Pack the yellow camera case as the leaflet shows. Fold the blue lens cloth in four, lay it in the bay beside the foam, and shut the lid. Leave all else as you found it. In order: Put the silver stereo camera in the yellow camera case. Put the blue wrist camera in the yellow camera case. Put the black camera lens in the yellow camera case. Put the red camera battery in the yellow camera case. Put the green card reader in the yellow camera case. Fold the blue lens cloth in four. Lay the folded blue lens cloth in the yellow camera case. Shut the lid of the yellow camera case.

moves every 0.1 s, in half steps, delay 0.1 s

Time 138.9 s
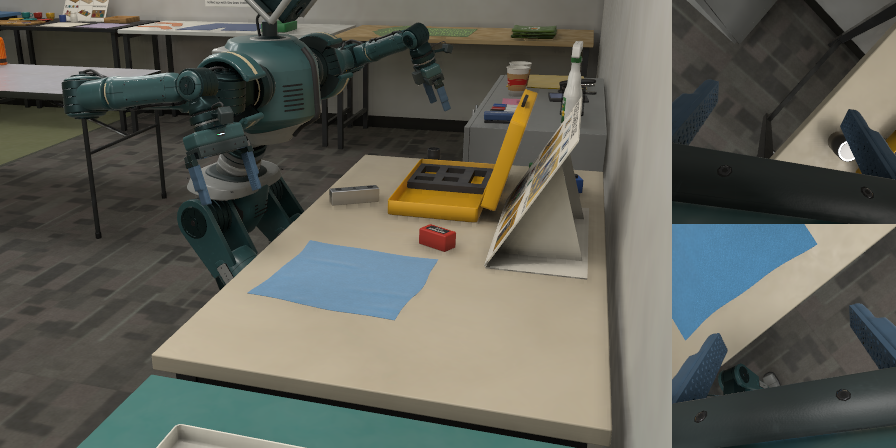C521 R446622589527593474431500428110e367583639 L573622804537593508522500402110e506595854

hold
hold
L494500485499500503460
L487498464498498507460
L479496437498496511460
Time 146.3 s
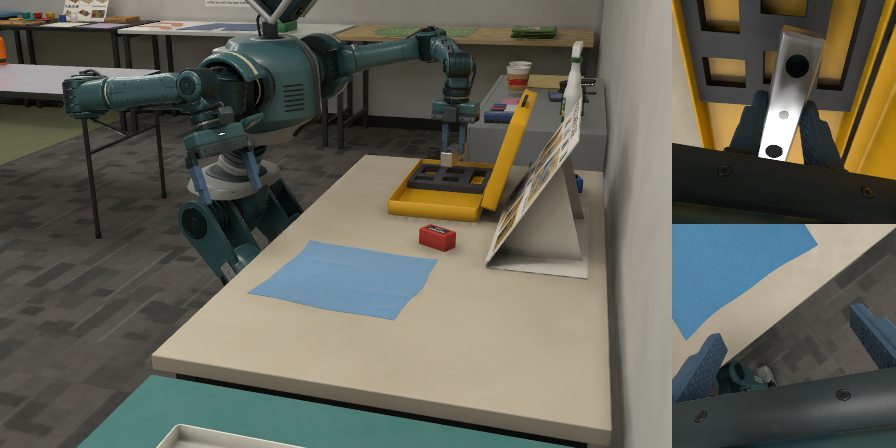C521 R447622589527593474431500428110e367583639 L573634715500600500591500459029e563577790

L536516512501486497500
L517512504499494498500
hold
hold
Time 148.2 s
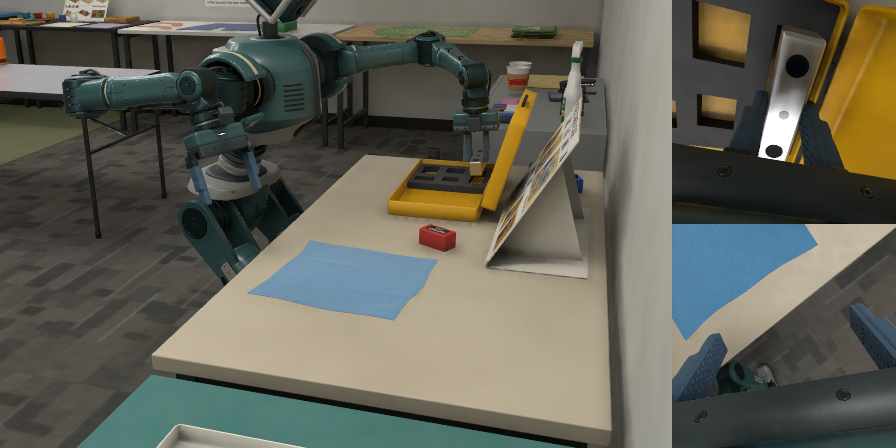C521 R447622589527593474431500428110e367583639 L588643722511599500595490470029e562581795

L495510498
L492506495
L494506496501500502500
L500510500500500504500
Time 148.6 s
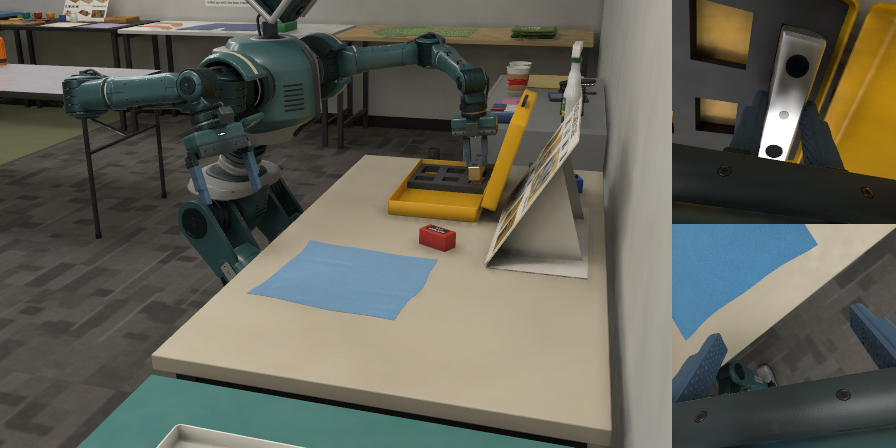C521 R447622589527593474431500428110e367583639 L587645722512599500595489471029e562582795

L505512502500500511500
L507514502499500515500
L504516500500500513500
L503516501501500508500
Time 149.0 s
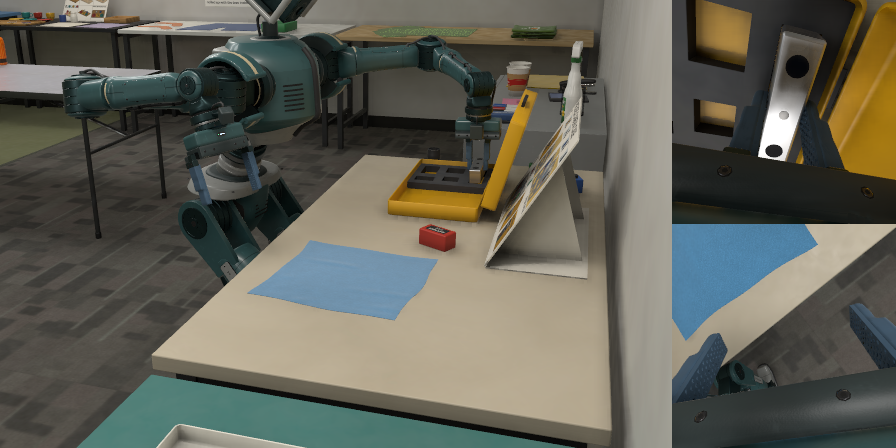C521 R447622589527593474431500428110e367583639 L588647722503600500596497471030e563584794

hold
hold
hold
L500504500
L499502498e500494496
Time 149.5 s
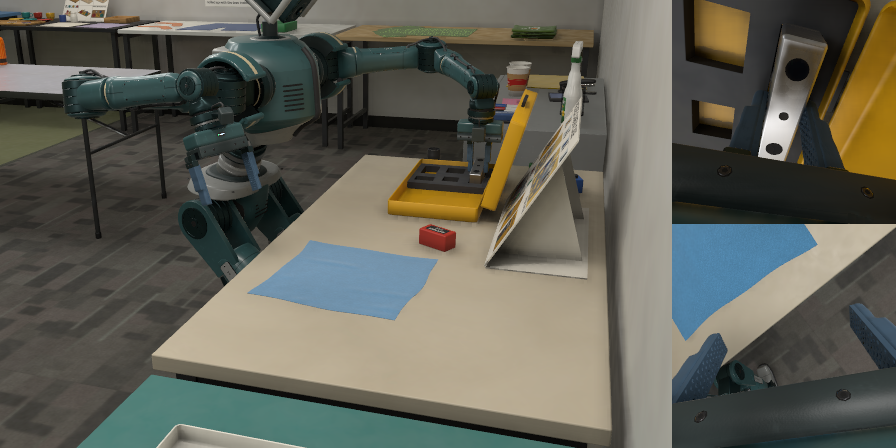C521 R447623589527593474431500428110e367583639 L588649722501600500596499471029e563585793

L499502496
L499504496
L497508499496500501500
L498512501493500503500
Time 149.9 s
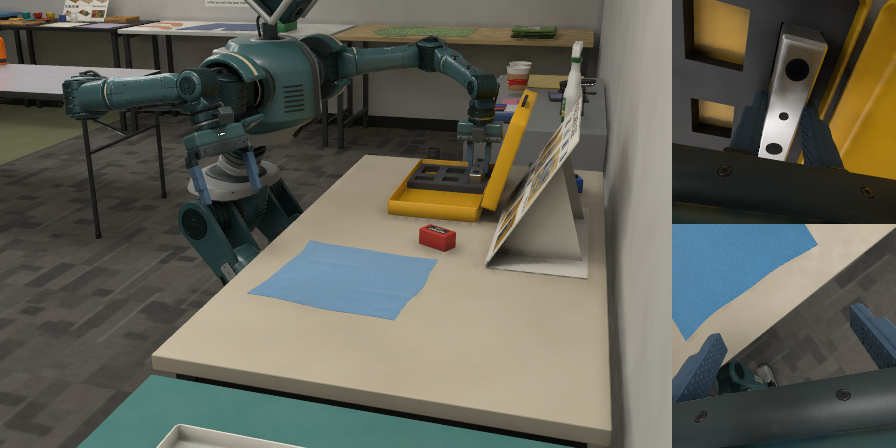C521 R447622589527593474431500428110e367584638 L588649721501600500596499471030e563584792

L501514502491500503500
L501516504491500503500
L502518506493500503500
L500522506
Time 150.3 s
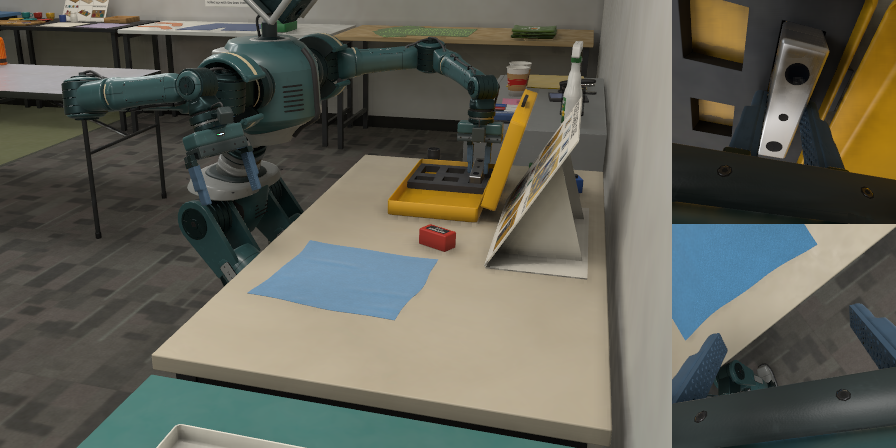C521 R446622589527593474431500428110e367584638 L588649721499600494596499471030e563585794

L500522506499500503500
hold
hold
L500514506
L500506506
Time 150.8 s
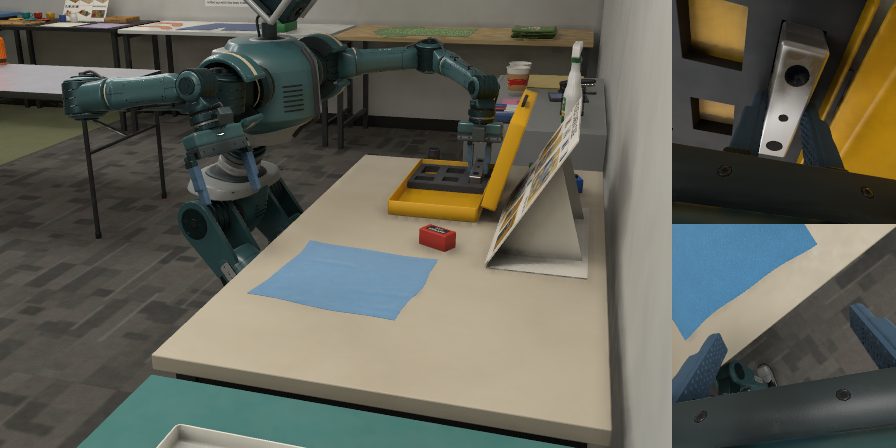C521 R446623589527593474431500428110e367584638 L588650721498600492596499470029e562586796

L500498506
L501492504
L499490498
L498492494
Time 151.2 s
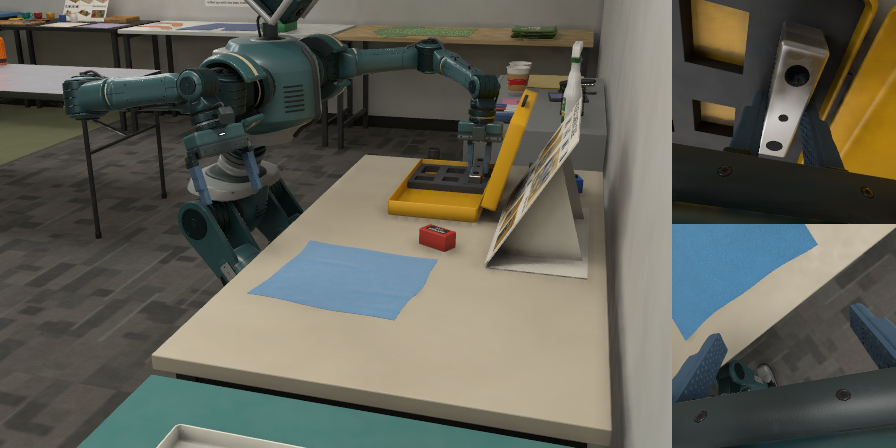C521 R447622589527593474431500428110e367584638 L588649722497600492596500471029e562586796

hold
hold
L502498499
hold
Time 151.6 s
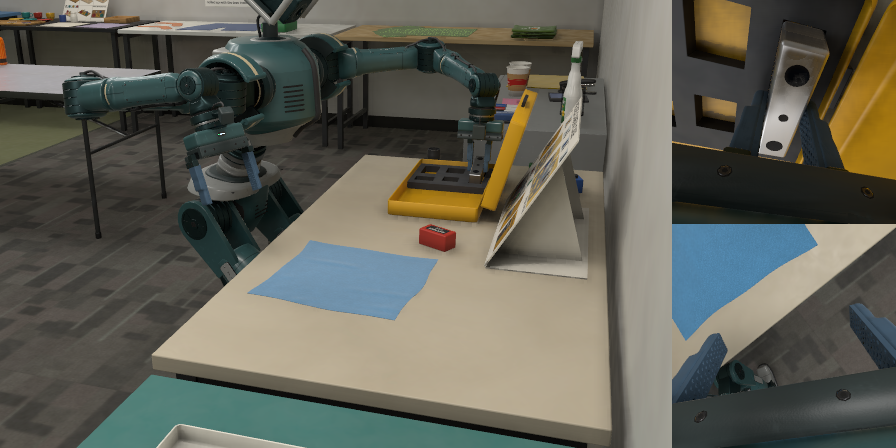C521 R447622589527593474431500428110e367584638 L587648721497600493596500471029e563585795

hold
L499498498496500501500
L499498496490500502500
L499500498486500503500
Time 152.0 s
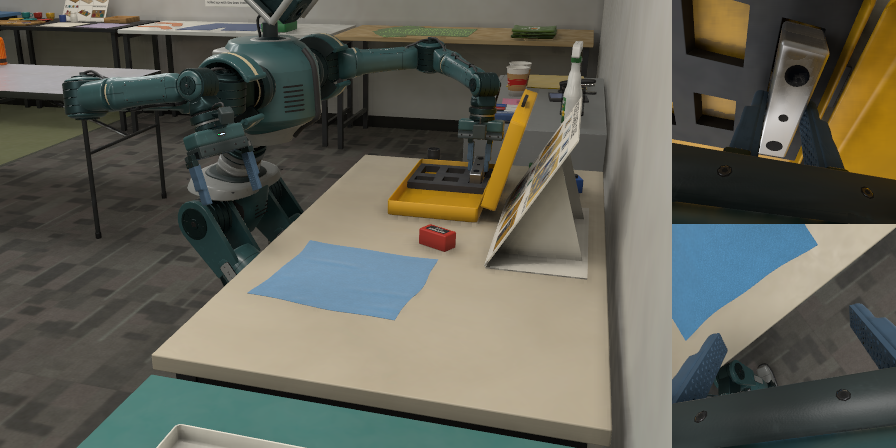C521 R447622589527593474431500428110e367584638 L588648721497600491596500471029e562586796

L500504500485500506500
L501508502487500505500
L501510504489500504500
L501510502
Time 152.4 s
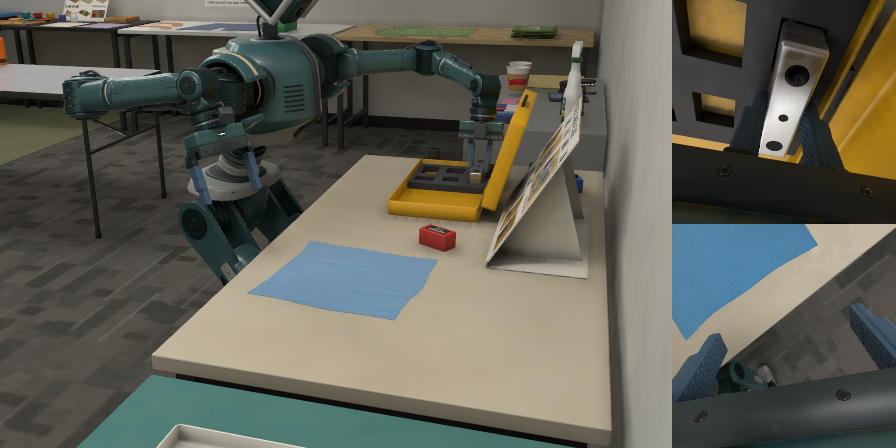C521 R447622589527593474431500428110e367584638 L588649721494598480596500470029e561588800

L500512500
L500510500
L498506501
hold
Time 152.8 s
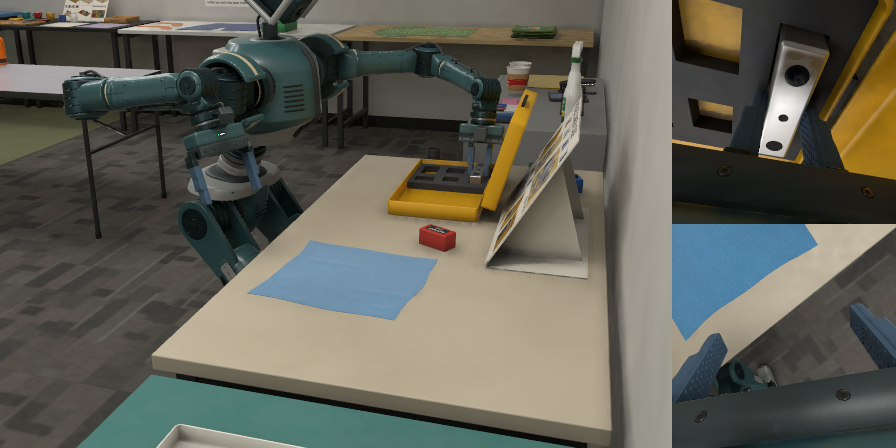C521 R447622589527593474431500428110e367584638 L588651721493597479595500470029e561589801

L500502500
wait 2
L500502500500502500514
L500502500500502500509
hold
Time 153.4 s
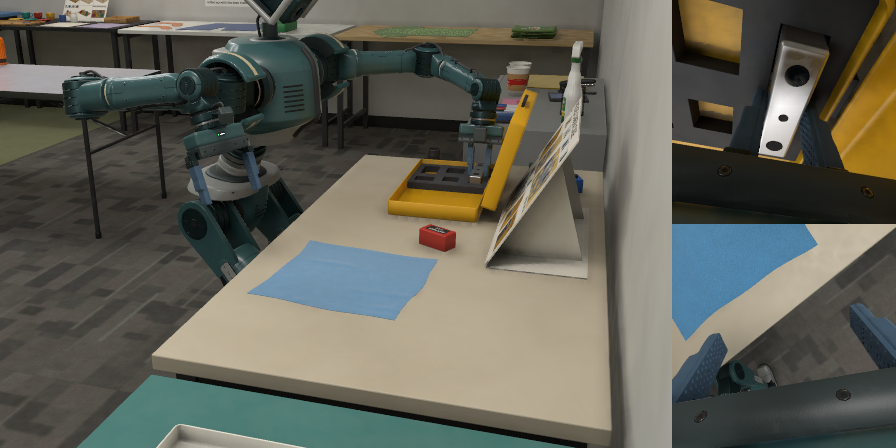C521 R447622589527593474431500428110e367584638 L588651721493597479595500470030e561590801

hold
L500494500
L500478500
L500454504498498501500e497478510
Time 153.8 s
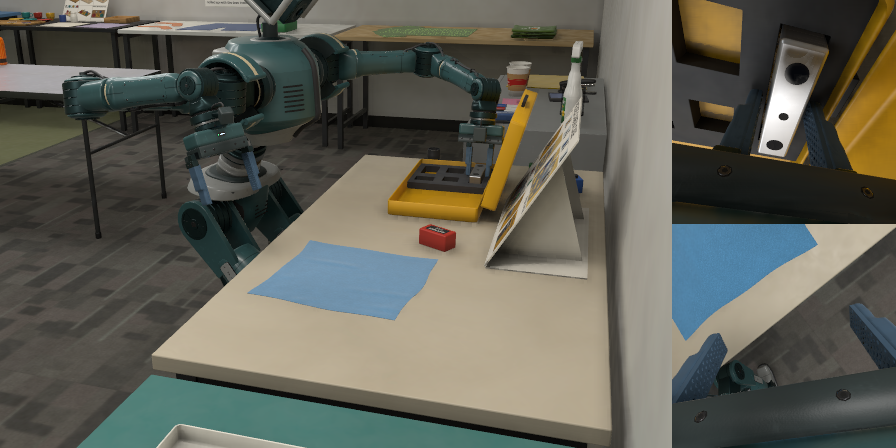C521 R447622589527593474431500428110e367584638 L588651721493597479595500470038e561589801

Re500498500 L499430513498496501500e494468517
L495430538498492501540e485472540
L489450573498488501540e470488573
L494466594494484502540e457496591
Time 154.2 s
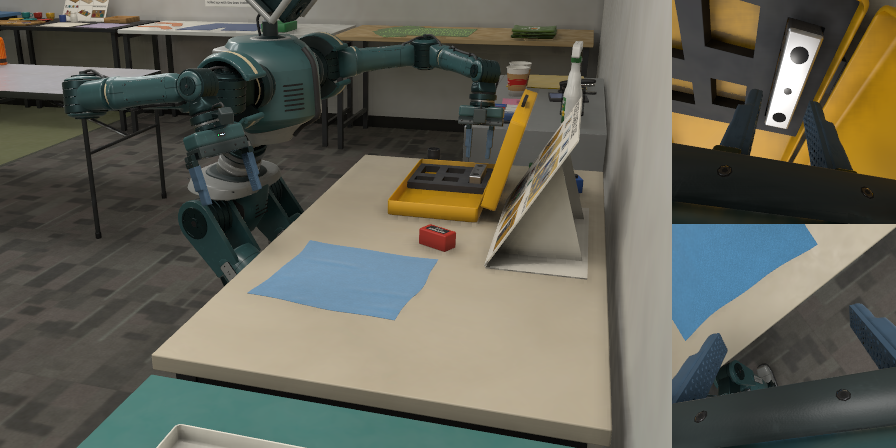C521 R447623589527593474431500428110e367583639 L587639725493597478596500473038e559584806

L509478599493480503540e453504586
L535482587490480502540e460506564
L565488572486484503533e472506540
L587494557484486502500e492504512
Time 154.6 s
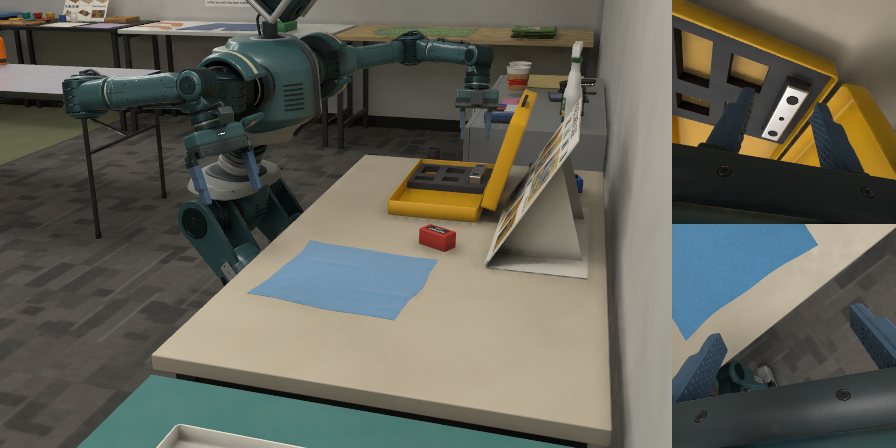C521 R447622589527593474431500428110e367583639 L590633745496596471599500486056e550584824

L600498544485486501500
L601498535485488499500
L597498526485490499500
L582500521489492498500
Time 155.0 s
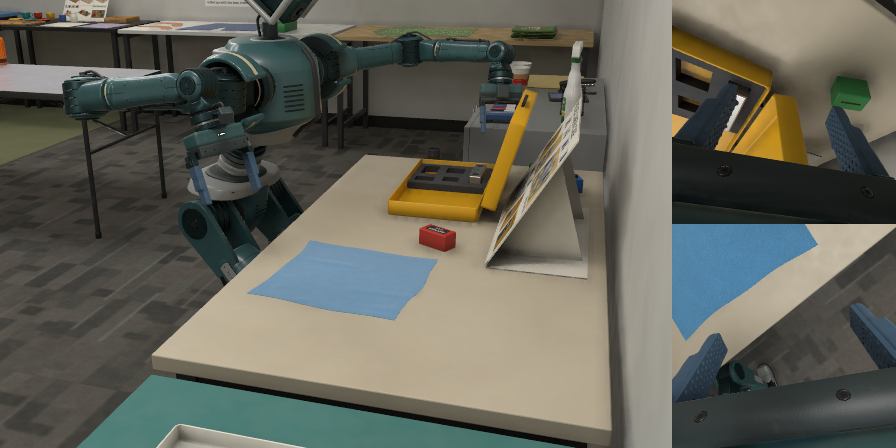C521 R447622589527593474431500428110e367584638 L610631755498591459600501496080e551586823

L558502513493494498500
L534500506496496500500
L515502501
hold
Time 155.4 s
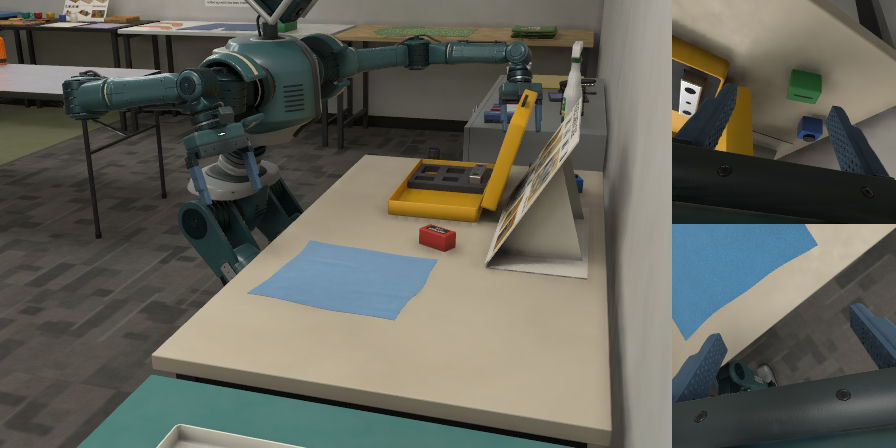C521 R447622589527593474431500428110e367584638 L623631759500588453600501500080e555587816

hold
hold
L501498502
L500498504 B499500499
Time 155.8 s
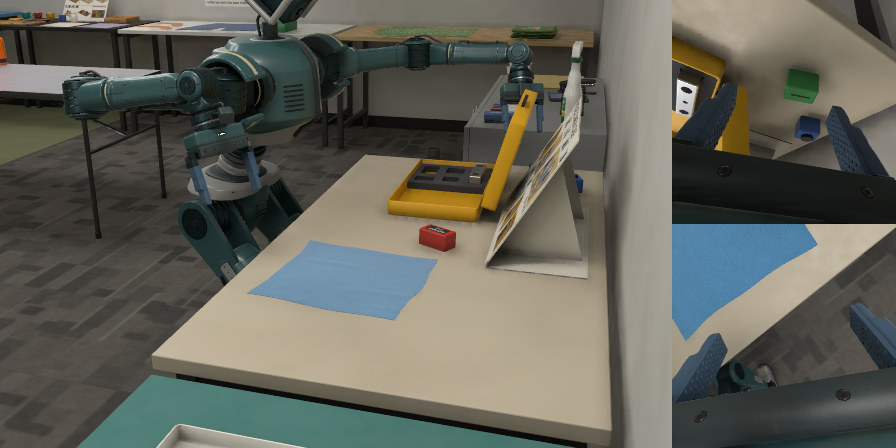C521 R447622589527593474431500428110e367584638 L624632758500588453600500501080e555587816

L498500507 B499500497
L499500509500498500500 B499500495
L500500511 B499501494
L499500515500498500500 B499501493
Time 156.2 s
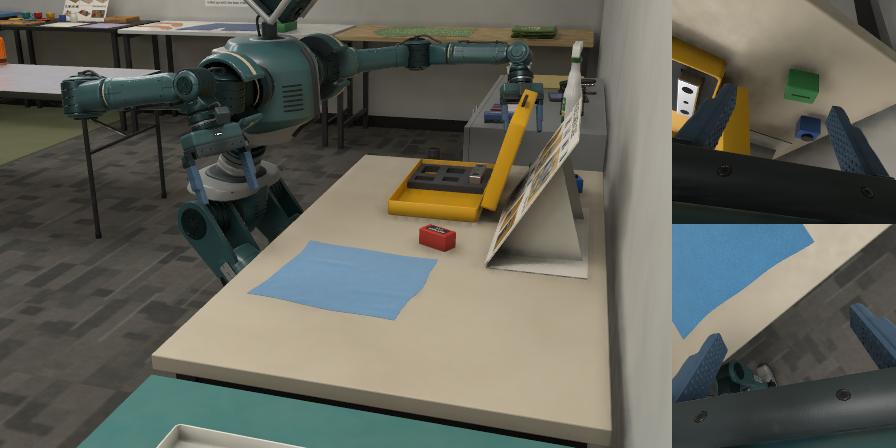C521 R445622589527593474430500429110e366584639 L624631759500588453600500500080e555587816

L499500520500496500500 B498501491
L498500522500496500500 B498501490
L496500523500496500500 B498501488
L498500527500494500500 B498501487
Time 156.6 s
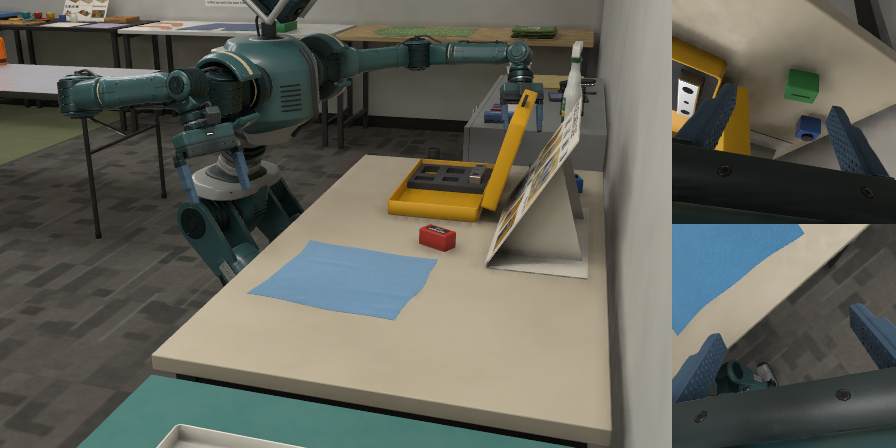C521 R440622590526593473428500431110e363584642 L624631759500588453600500500080e555587816

L499500529500494500500 B497501486
L499500533500494500500 B497501485
L497500537500494500500 B497501483
L497500537500492500500 B497502482
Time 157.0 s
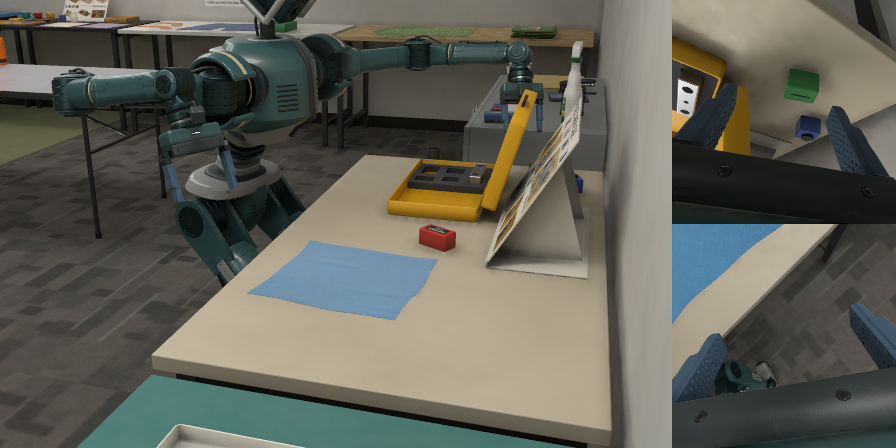C521 R433622592525593472425500434110e358584647 L624631759500588453600500500080e556587817

L497500539500492500500 B497502481
L498502541500492500500 B497502480
L497500542500492500500 B496502480
L496500543500492500500 B496502479
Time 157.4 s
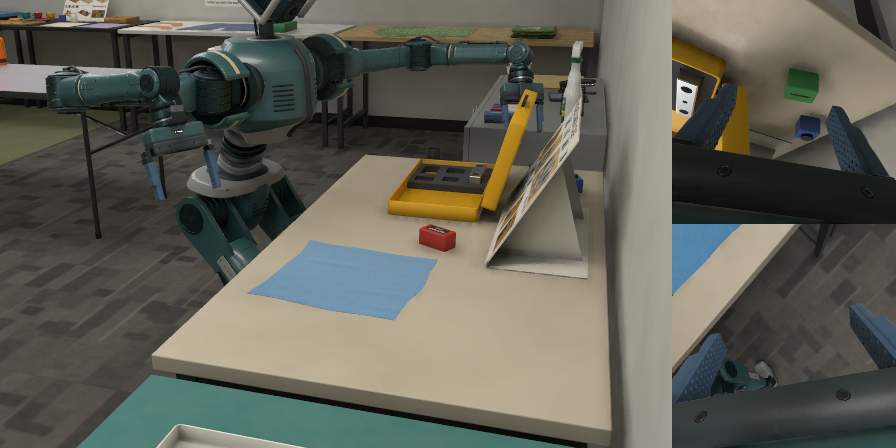C521 R424622594523593471421500438110e353584654 L624632758500588453600500501080e556588818

L497500548500492500500 B496502478
L497500548500492500500 B496502477
L496500547500492500500 B496502477
L496500550500490500500 B496502476
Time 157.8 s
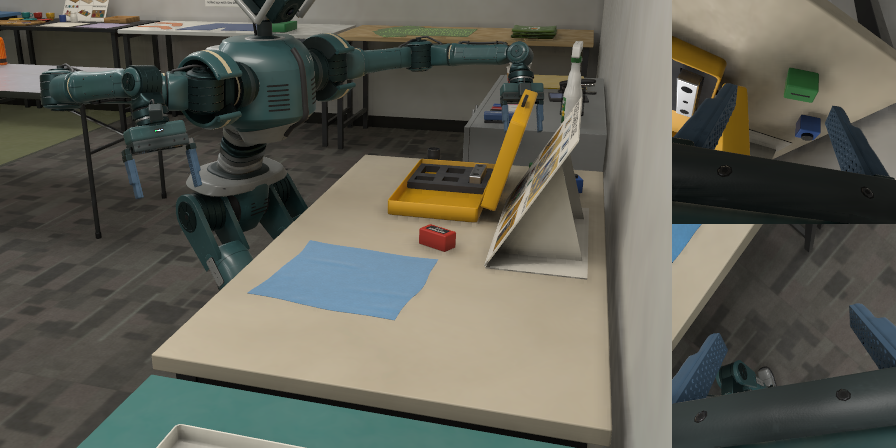C521 R413622598521593469417500444110e346584662 L624631758500588453600500500080e557588819

L497500550500490500500 B495502476
L498500550500490500500 B495502476
L497500551500490500500 B496502476
L495500551500490500500 B496502475
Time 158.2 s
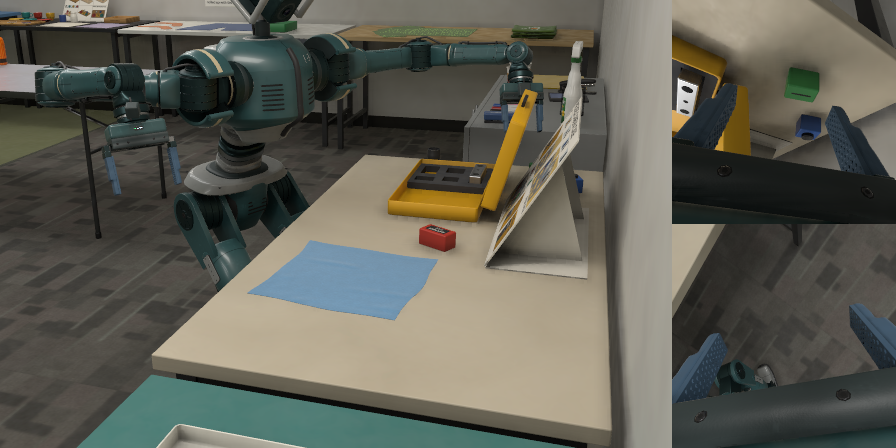C521 R402622603519593468413500450110e340584671 L624631758500588452600500500080e557589819

L496500551501490502500 B496502475
L497500551500490500500 B495502476
L497500549500492500500 B495502476
L497500549500492500500 B496502476
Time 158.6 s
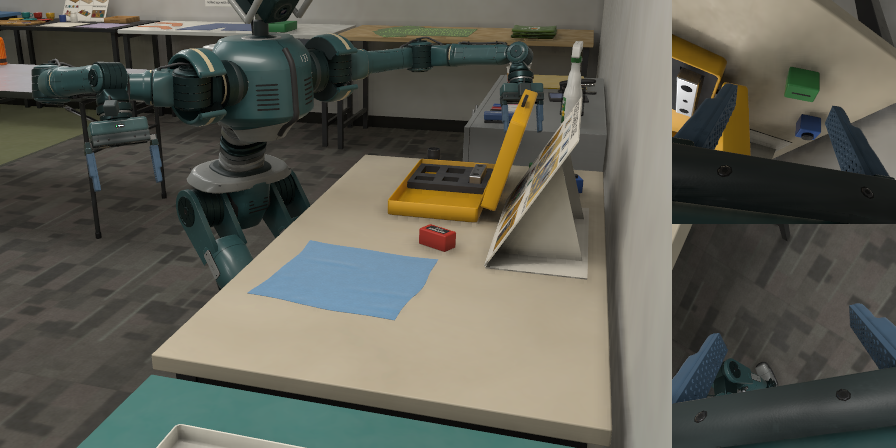C521 R391622608516593466410500457110e334584681 L624632758500588453600500501080e557589819

L497500548500490500500 B496502476
L497500547500490500500 B496502477
L496500548500492500500 B496502478
L497500545501492501500 B496502478
